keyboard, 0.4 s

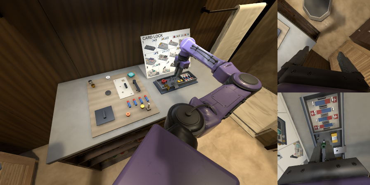R 283 483 592, 0 100 0, 37 0 -93, 16. L -400 321 -14, 0 100 0, -60 0 -80, 94. Base. Head -53 49. Camera 549, 0 76 65, 100 0 0

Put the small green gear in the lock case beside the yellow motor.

R> f23 x16
